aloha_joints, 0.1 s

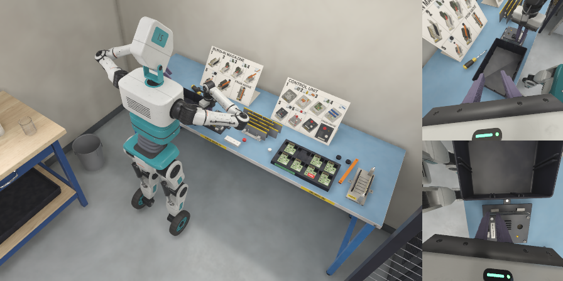R joints 64 43 -71 123 -106 101 -6, 363 -158 58, 0 0 -100, 99 -15 0, 18. L joints 68 70 -41 139 -82 79 13, 366 159 251, 33 -47 -82, -82 -57 0, 48. Torso joints 404. Base. Camera -896 -994 1505, 57 36 -74, 57 -82 4
[1.178, 1.223, -0.718, 2.422, -1.423, 1.385, 0.228, 0.37, 1.114, 0.750, -1.241, 2.144, -1.851, 1.755, -0.103, 0.14, 0.404, 0.000, 0.000, 0.000]

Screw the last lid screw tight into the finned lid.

[1.178, 1.223, -0.717, 2.422, -1.423, 1.385, 0.228, 0.37, 1.114, 0.751, -1.243, 2.147, -1.853, 1.756, -0.107, 0.18, 0.404, 0.000, 0.000, 0.000]
